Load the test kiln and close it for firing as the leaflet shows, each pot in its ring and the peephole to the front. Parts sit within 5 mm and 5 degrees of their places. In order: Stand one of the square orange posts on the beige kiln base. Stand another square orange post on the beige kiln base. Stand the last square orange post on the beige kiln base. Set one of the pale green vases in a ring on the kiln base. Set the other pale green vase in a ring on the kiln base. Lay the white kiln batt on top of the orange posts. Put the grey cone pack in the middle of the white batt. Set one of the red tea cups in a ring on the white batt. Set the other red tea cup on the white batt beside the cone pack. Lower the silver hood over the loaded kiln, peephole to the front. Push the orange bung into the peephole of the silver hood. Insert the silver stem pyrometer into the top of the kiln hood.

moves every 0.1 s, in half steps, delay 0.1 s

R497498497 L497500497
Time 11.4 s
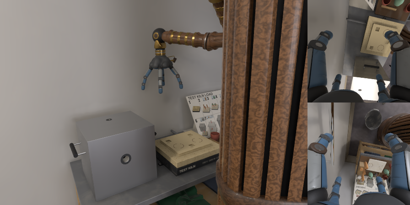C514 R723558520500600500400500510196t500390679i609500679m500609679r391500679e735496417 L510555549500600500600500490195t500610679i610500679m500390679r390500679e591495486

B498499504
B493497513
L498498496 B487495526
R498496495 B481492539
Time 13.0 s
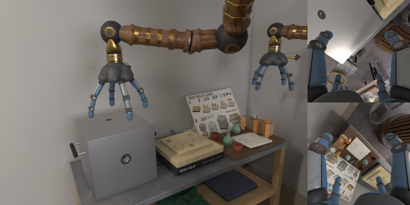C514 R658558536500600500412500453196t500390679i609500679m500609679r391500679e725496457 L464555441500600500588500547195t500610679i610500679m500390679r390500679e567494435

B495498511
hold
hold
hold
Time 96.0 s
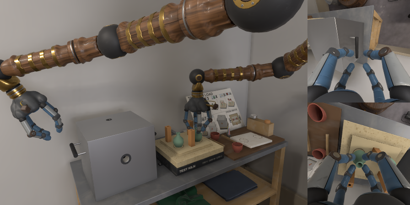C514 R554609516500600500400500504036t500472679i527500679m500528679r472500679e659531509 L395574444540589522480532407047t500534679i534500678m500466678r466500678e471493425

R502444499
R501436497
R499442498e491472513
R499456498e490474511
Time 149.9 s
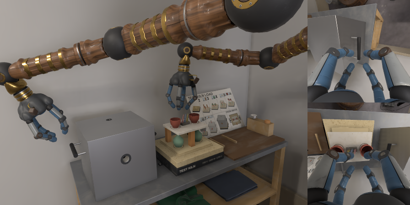C514 R527575513484598491405488529044t500468678i533500677m500532677r469500677e642521512 L400578448540589523481532407047t500534679i534500678m500466678r466500678e475494430

R413496469490498522500t500498501e449518484 L520510511
R413498469490498522500m500504502r495500502e451518483 L520510511
R414502471489500525500 L520510511500502500500
R417506472489500525500 L518510511
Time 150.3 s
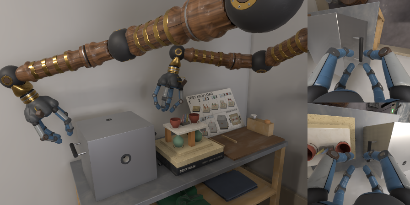C514 R507575506470594482408476530047t500467679i534500679m500533679r467500679e631525508 L404582451540589522480532407047t500534679i534500678m500466678r466500678e479496433

R427520474491500519500 L518510511
R437532478495500513500 L519510509
R462538484498500510500e474518481 L513506505
R486536493
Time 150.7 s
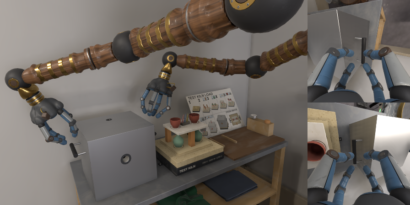C514 R493580501462590477410470531048t500467679i534500679m500534679r466500679e624529504 L406584453540589522480532407047t500534679i534500678m500466678r466500678e481497434

R500520500 L506496499
hold
hold
R504500498
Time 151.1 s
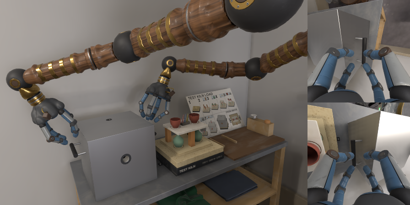C514 R492584501460589478410468531048t500467679i534500679m500534679r466500679e624531503 L407584453540589522480532408047t500534679i534500678m500466678r466500678e481497435

R504500498
hold
hold
L506496499
hold
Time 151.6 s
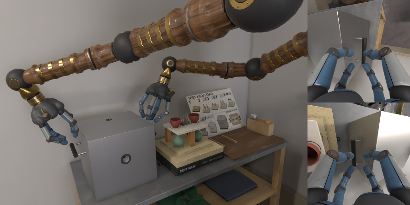C514 R492584501460589478411468531048t500467679i534500679m500534679r466500679e624531503 L407584453540589522480532407047t500534679i534500678m500466678r466500678e481497435

hold
hold
R501514497 L504514498
R499532498 L504532500501500502500
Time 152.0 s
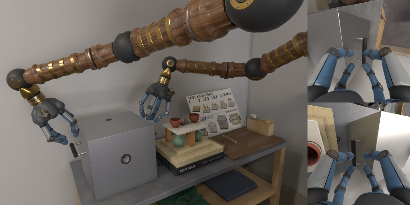C514 R492585501460589478411468531048t500467679i534500679m500534679r466500679e624531503 L407584453540589522480532408047t500534679i534500678m500466678r466500678e482497435

R498546496 L507548501
R498552495 L508552503e491528484
R495554494 L510554502e491528484
R495548494 L512546503e494528487
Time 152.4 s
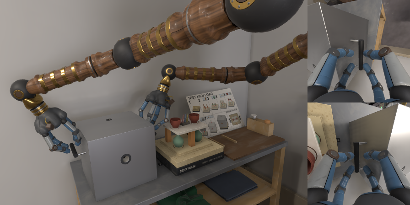C514 R491597500461589477410468531048t500467679i534500679m500534679r466500679e622536499 L408597454540589522479532408047t500534679i534500678m500466678r466500678e481504433

R496534495 L512534503e498522490
R498522495 L510520502
L507508501
hold
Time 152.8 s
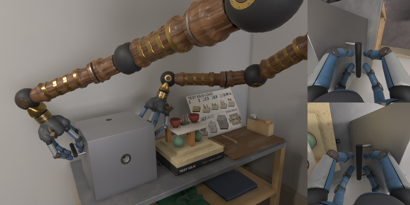C514 R490603500460589477410468531047t500467679i533500679m500533679r466500679e621538497 L409603454540589522480532408047t500534679i533500678m500467678r466500678e481507432

L504498500i501499501m501499501
hold
Rt500503500i498500500m501498500r503500500 Lt500497500i499499501m501501501r502500501
Rt500505500i496500500m501496500r505500500 Lt500495500i495499500m500505500r504500500
Rt500505500m501496500r505500500 Lt500495500r505500500
Rt500505500i496500500m500496500r506500500 Lt500495500i494500500m500506500r505500500
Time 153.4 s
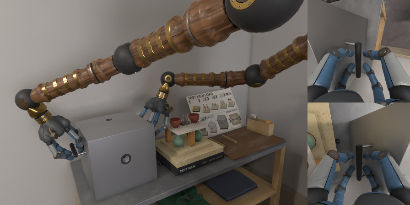C514 R489603499460589478411468531043t500469679i531500679m500532679r468500679e621538497 L409603455540589523480532408043t500531679i532500679m500468679r468500679e481507432

Rt500505500i496500500m500495500r506500500 Lt500495500i495500500m500505500r505500500
Rt500505500i496500500r506500500 Lt500495500i495500500m500505500r505500500
Rt500505500i496500500m500495500r506500499 Lt500495500i494500500m500506500r505500500
Rt500505500i496500500m500495500r506500499 Lt500495500i494500500m500506500r505500500
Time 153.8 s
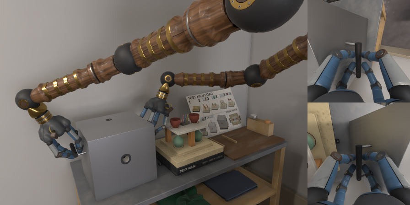C514 R489603499460589478411468531030t500476679i526500679m500526679r476500679e621538497 L409603455539589522480532408029t500524679i525500679m500475679r475500679e481507432

Rt500505500i495500500m500495500r505500500 Lt500495500i494500500m500506500r505500500
Rt500505500i495500500m500495500r505500500 Lt500495500i494500500m500506500r506500500
Rt500501500i495500500m500495500r505500500 Lt500495500i494500500m500506500r506500500
Ri495500500m500495500r505500500 Lt500500499i496500499m500501499r506500500
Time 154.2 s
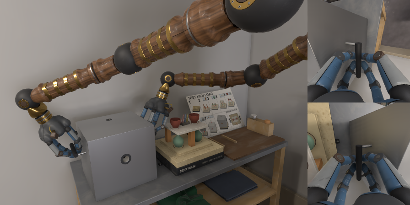C514 R489603499460589478411468531020t500481679i522500679m500521679r481500679e621538497 L409603455539589522479532408018t500519679i519500680m500481680r480500679e482507432

R504498498i499500500m500499500r503500500 Li499500499r506500500
Rt500508496i492500495m500492495r508500495 Lr507500500
Rt500514493i484500490m499484490r516501490 Lt500495498i492501496m500508496r505500496
Lt500489495i483501491m500517492r514500490
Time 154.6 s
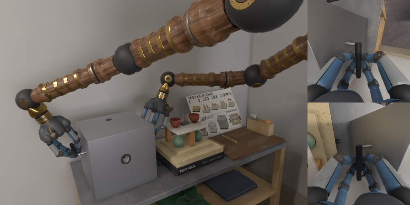C514 R489603499460589478410468531014t500484678i518500678m501517678r486499678e621538497 L409603455539589522480532408018t500519678i518499680m500481679r486500681e482507432

Ri486498492m498486492 Lt500484492i475501485m499525486r521499485
Rt500510494i487497492m497486492r513501492 Lt500485492i477501486r521499486
R505488502t500511493i485496491m497484490r514502490 L500486496t500487493i479502487r518498488
R505476502t500512493i484496490m497483490r515502490 L500474496
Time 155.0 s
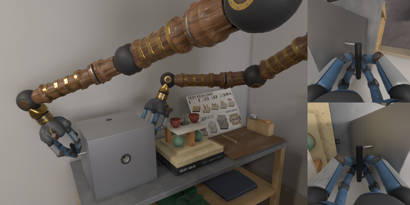C514 R489604499461589478410468531007t500487677i514502676m502514676r489499676e621539497 L410604455540589522479532408005t500513677i512499677m501488677r490501676e482507432

R505462502m497484490 L500460496r517498489
R507442501e494472516 L501442497m497519488
R507426501e494464520 L500420496
R510400502e492460521 L500400496
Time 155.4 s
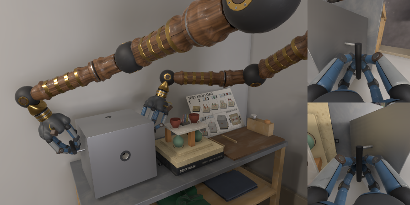C514 R489599499461589478410468531006t500487677i513501676m501513676r490499676e621537499 L409599455539589522479532408005t500513677i512499677m501488677r490501676e483505434

R508386503i485495491m496484490e490454522 L500388496
R508378503e487448524 L499382494
R508378503e484444523 L499378494t500488492i481503488m497519488r516498490e493442503
R508376503e483442521 L500376496e490422502
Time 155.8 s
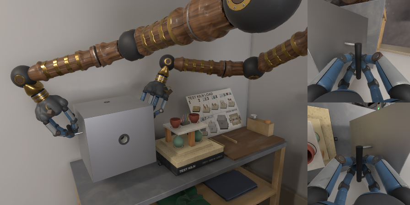C514 R489576499461589478410468531006t500487677i513501676m501513676r490499676e621526505 L410576455539589523479532408005t500513677i512499677m501488677r490501676e486491440

R511378506e485442520 L501376497e488404499
R521378508i485494491r515503490e494444520 L512378501e498400496
R534382513e505446522 L527380506e511398500
R556390521e524454524 L546390514e528398505
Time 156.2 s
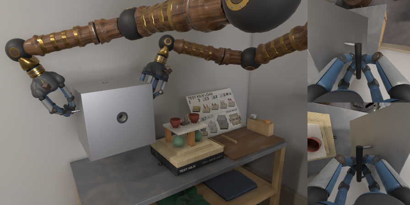C514 R491553500461589478410468531006t500487677i513501676m501513676r490499676e621515509 L411553456539589523480533408005t500513676i511499677m501488677r490501676e490469442

R574404528e540464526 L563402522e545410513
R591426536i485493490m495484490e556478523 L581424529t500487492m496519488r515497491e560436521
R601446540500502500500e568492520 L590444534e572458529
R607466542e577504516 L595466536500502500500e578474531
